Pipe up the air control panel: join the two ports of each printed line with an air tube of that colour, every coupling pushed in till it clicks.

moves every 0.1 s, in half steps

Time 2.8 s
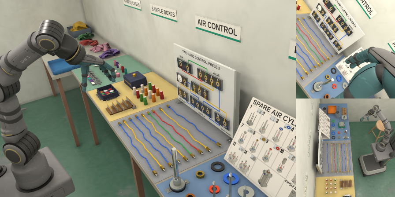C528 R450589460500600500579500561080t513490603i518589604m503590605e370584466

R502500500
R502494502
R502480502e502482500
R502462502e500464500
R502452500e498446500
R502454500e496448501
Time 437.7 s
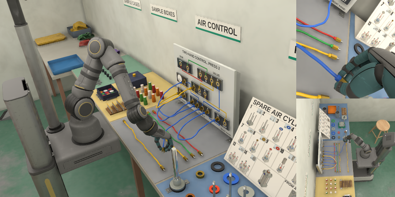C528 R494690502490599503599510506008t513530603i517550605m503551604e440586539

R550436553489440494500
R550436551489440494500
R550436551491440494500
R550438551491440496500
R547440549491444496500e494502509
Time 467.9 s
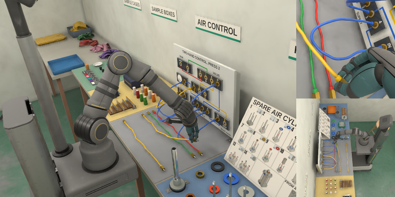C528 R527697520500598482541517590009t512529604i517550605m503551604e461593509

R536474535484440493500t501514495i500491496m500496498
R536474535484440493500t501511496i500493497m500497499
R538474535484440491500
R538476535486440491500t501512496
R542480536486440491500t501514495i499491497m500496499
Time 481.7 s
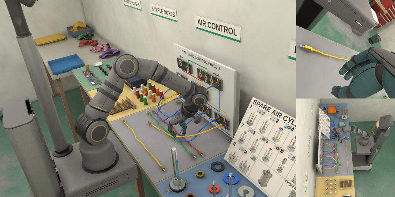C528 R510684512506600507402505517022t513522604i518557605m504557605e468594503

R486498493492494510500
hold
hold
hold
B500501500
B500508500
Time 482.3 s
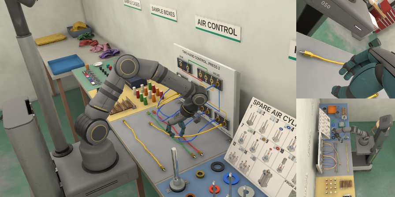C528 R509683512503600505401502515022t513522604i518557605m504557605e468595503

B501523500
B502540500
B502553500
B502560500
B502561500
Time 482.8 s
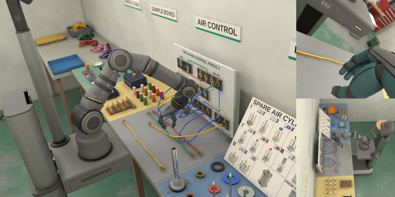C528 R501683529503600505401502515022t513522604i518557605m504557605e460595521

B502556499
B502546499
B501531500
B500515500
hold
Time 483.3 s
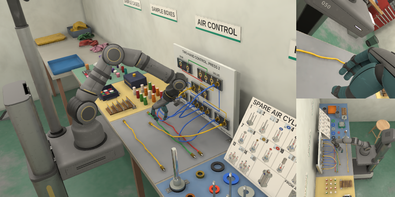C528 R492683548503600505401502515022t513522604i518557605m504557605e451595539

hold
hold
hold
hold
hold
R485504528498486500500
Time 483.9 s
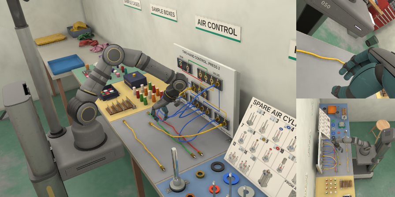C528 R492683547503600505401502515022t513522604i518557605m504557605e451595539

R469510558498470500500
R450518594496452501500
R440522615494442501500
R435526628494434501500
R435530630494432501500e457542587
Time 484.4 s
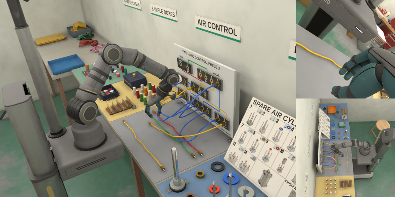C528 R483687564501600503401502485022t513522604i518557605m504557605e447597547

R446544620496432501500e453562598
R461558604496436501500e452582602
R485568573498446500500e468586582
R503568542498460500500e484580559
R510550516500476500500e494552532
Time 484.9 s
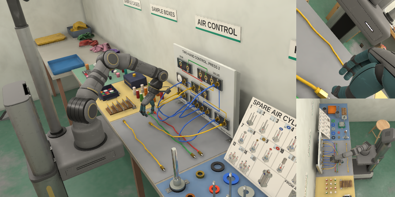C528 R475697583500600500415500447022t513522604i518557605m504557605e439611565

Re499528515
hold
hold
hold
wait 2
R504518501499500496500
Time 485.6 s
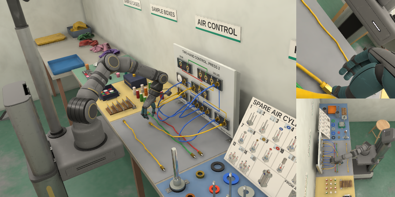C528 R476702584500600500419500441022t513522604i518557605m504557605e439615567

R505538503498500490500e491524516
R505556505498498490500e488540523
R505560503498498490500e490544522
R504552501
R504542499
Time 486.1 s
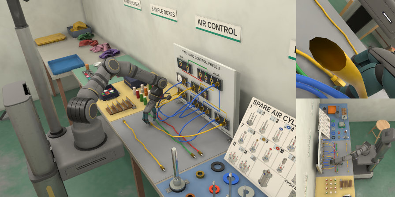C528 R477711585505600498420503441022t513522604i518557605m504557605e438622570

hold
R502512498
hold
hold
Rt500502500i500499500m500499501
R502508502t500504500i500497500m500497501
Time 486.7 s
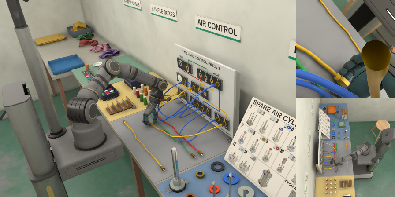C528 R477713585505600498420503441020t513523604i518556605m504555604e438623570

hold
Rt500504500i500497500m500497501
Rt500504500i500496500m500496500
hold
Rt500503500i500495500
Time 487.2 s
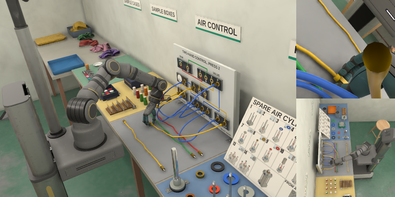C528 R477713585505600498420503441014t513527604i518554605m504553605e438623570

Rt500499500m500501500
Rt500506499i499495499m500499500
Rt501513496i499491497m500497499
Rt502519493i499487495m500494498
Rt502516494i499486495
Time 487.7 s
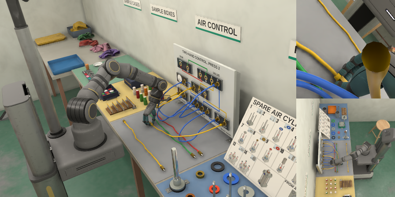C528 R477713585505600498420503441010t513531604i518554605m504553605e438623570

Rt501515494i499485495m500492497
Ri499486495
hold
hold
R505482503
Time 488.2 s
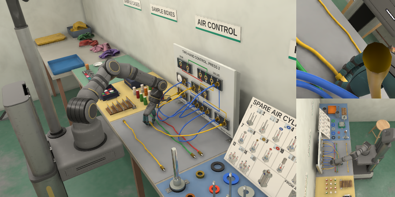C528 R477713585505600498420503441008t513531604i518553605m503552604e438623570

R506454501504504499500
R516416497505514497500
R524386487507526496500t500510496i500492497m500497499
R535370482509536494500i500492498
R543364481509544496500t500511496
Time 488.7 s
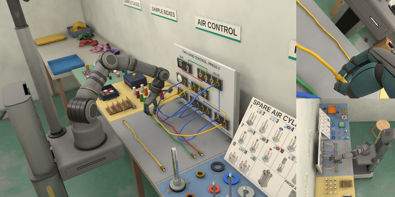C528 R481695584508600501412508453009t512530604i518551605m503551604e437613567

R547364480509548496500t501512496
R549364479511550496500
R552370477511552494500t501514495i499491497m500496499
R556380474512556491500t502516494i499490496
R560404473510558490500t502517494i499489496m501495498
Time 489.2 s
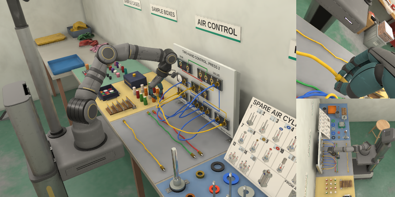C528 R492669580514599505402514488008t512530604i517551605m503551605e439601557

R564430472510560488500
R568458471507560486500
R570480471507560484500
R571496471506560482500t501512496i500493498m500497499
R571506471506560482500
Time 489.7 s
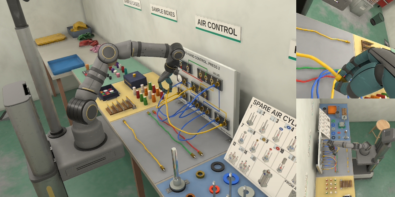C528 R506661574526597502408524530008t512530604i518551605m504551604e443598552

R572510473506560482500
R572512475505562483500
R575514478505562483500
R578516483505562483500
R587518496503560483500t502513495i499491496m500496498
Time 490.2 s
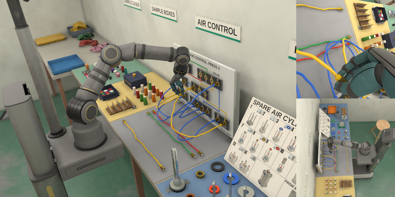C528 R521664570536593492433532567009t512530604i518551605m504551605e447600550

R594520511501558485500t502515494i499490496m500495498
R591522524500550490500t502517493i499489496
R580520530501538494500
R552514524501524496500m500495498
hold
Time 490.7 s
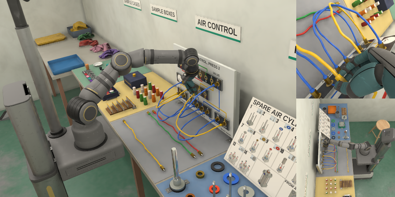C528 R537668574537591481457535583008t512531604i517551605m504551604e456610551

R509502504
Rt501511497i500492498m500496499
hold
Ri500492497
Rt502512496
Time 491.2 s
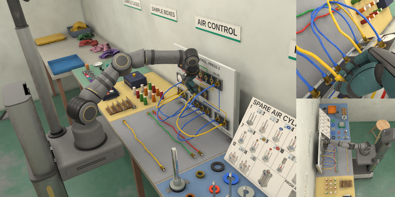C528 R537668574537591481458535584008t512530604i518551605m503551605e457611551

R501502496500498500500
R508510488498492502500
R517520482499488504500
R524524479499484506500
R529524482499486506500
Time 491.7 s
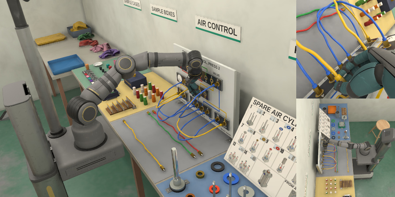C528 R539671572537591482453535581008t513530604i518551605m503551605e460614549

R531516491499490504500
R527508502
R520502506
hold
hold
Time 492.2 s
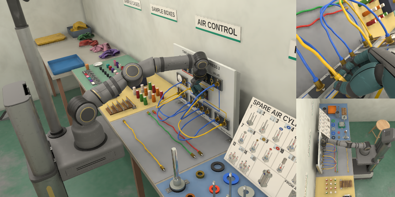C528 R544673572536592483449534579008t514530604i518552605m503551605e467621544

Rt500514494i499490497
Rt500516494i499489497m500495498
hold
Rt499512495i499490497m500496498
R502496500t499510496i499492497m501497498
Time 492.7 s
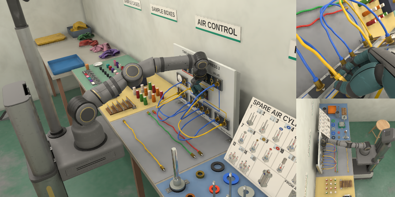C528 R544673572536592483449534579008t514531604i518552606m503551605e467621544

R500494500t499509497
R500490500t499508497i499493498m501497499
R500488500m500497499
R500486500t498507497i499494498
R500486500t498506498
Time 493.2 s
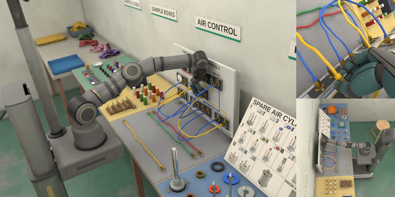C528 R544672572536592483449534579009t513530604i518552605m504552605e467621544

R500486502
hold
hold
hold
R502496500
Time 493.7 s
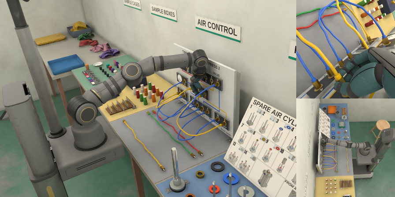C528 R543670572535592483449534579009t513530604i518552605m504551605e467620544

hold
Ri500495499m500497499
Rt500511496i499492497m500496498
R502496500502504498500t502522491i499485494m500492496
R504496499502508498500t503530484i498478490m500488494
R506496501503512495500t503530484
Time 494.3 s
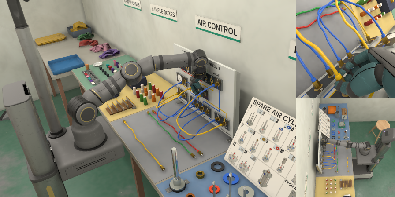C528 R543670572536592483451534580007t513531604i520551605m503551605e466620544

R509498502503512495500
R509498502t504530483m501489495
R511498504
R511498504500502498500
R511498504
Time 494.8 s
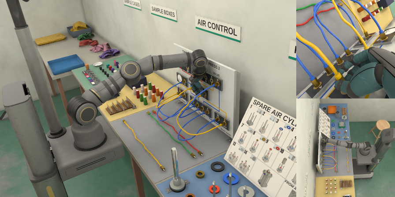C528 R544670573536591482455534582006t513532603i521551605m503552605e466619545

R511500502
hold
R511498502
hold
hold
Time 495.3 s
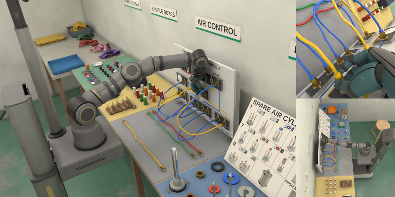C528 R545670573536591482455534582006t514532603i522551605m503552605e467621544

hold
R504498497t503530484m501488495
R501498496t502525488i495482492m501490496
R499498496t500509496i496491496m501497498
Rt499494501i497502500m501503500
Rt499490501i498505500m501504500
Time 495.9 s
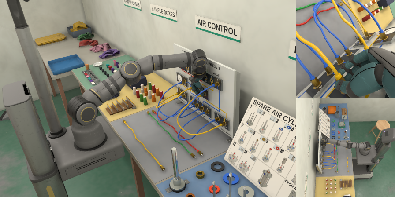C528 R544670573536591482455534582009t513531604i520552605m503553605e466619545

R502498498502500498500t499489501i498505500m500504500
R499500496503496487500i498504500
R493502497507490474500t500497500i499502500
R489502496510484461500
R485504495510480453500i500499500
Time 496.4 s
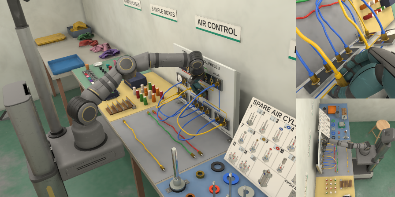C528 R545670573547587487455536582023t512521604i518557605m503557605e459612549

R482504494511478447500
R482506492511476445500
R484508491511476445500
R485508489509474447500
R487508488507474447500
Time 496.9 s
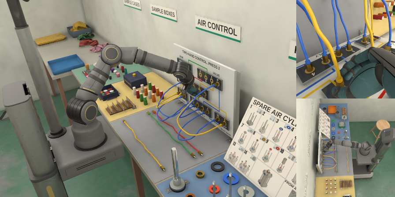C528 R542670572577564504458546578023t512521604i518556605m503557605e446598549

R488508490507472447500e482468475
R488508490505470448500
R490508490505468448500
R492508489505468448500
R494506491506468450500
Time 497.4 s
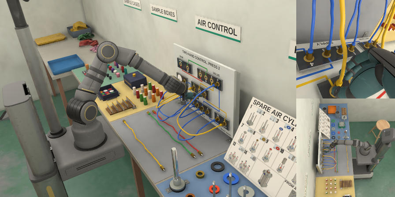C528 R540671571591535522460556573023t512521604i518556605m503557605e445593544

R496506491505472454500
R498504492502476461500
R499502494501484473500
R499500496
R500498498501496494500
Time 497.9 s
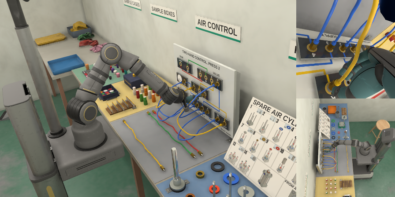C528 R540671570592508539465564568023t512521604i518556605m503557605e448596545

hold
hold
R500500500
hold
R500502500t500505500i500495500m500495500
R500504500500500502500
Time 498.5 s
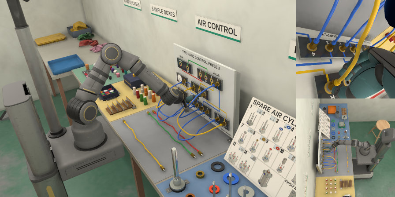C528 R540671570592507539466565568021t512522604i518556605m503556605e448596545

Ri500495500m500495500
Rt500504500i500495500m500495500
Rt500504500i500496500m500495500
Rt500504500
Rt500501500m500499500
R502498502t501507498i500494498m500497499
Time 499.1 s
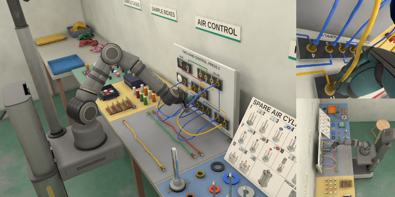C528 R540672570592508539465564568006t513529604i518548605m503548605e448596545

R504496501t500501500i500499500m500499500
R507496505t501507498i500496499m500497499
R511496506t501515494i499490496m500495498
R516496507t502523490i499485493m501492496
R520496508t502517493i499488495m501495498
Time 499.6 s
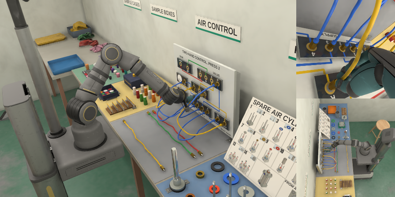C528 R540671571592508539465564568000t513534603i518546605m503543603e448596545

R522496510t501512496i499491497m500499500
R525498513t501509497
R530498514500500500500t500507497i499492497m500501501
R530496516t500504499i499494498m500502502
R530496514t500502500i499495499m500503502
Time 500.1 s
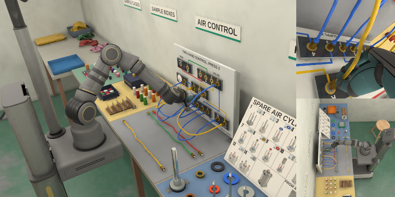C528 R540671571591509540464564568000t513535603i518546605m504541602e449597545

Rt500503499
Rt500504499i499494498m500503502
Rt500503499i499495498
Rt500502500i499496499m500504502
hold
Rt500504499i499495498m500503502
Rt500503500i499496499
R527492511
hold
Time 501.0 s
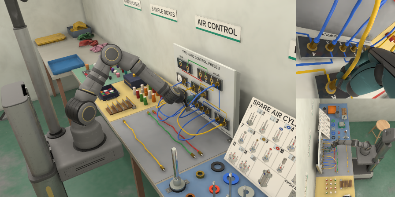C528 R541671571591510540464564568000t513535603i518546605m504541602e449597545

R529490510m500503502
R531492512t500502499
R532492514t500501500
Rt500500499i499496499m500503502
Rt500499500i500497499
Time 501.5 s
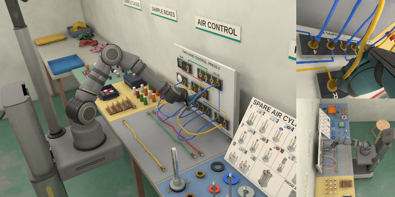C528 R542671571591510539464564568000t513534603i518546605m504541602e449597545

Ri500498500
Rt500501500i499497499
Rt500504499i499496499m500503502
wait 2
R516494507t500501500i499500500m500506503
R509496504t500493501i500506500m500512503
R502496502t499489501i500511500m500515503
R498496498t499488501i500511500m500516503
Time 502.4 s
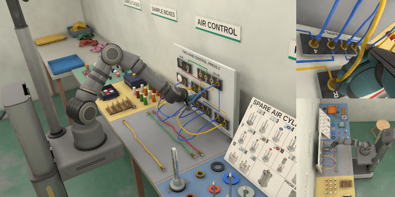C528 R542670571592509539465564568009t513527604i518550604m504547602e449597545

R489498498i499511501m500516504
R487500497t500497500i499508501
R486500491i499501500m500502500
R488500492i500498500m500498499
hold
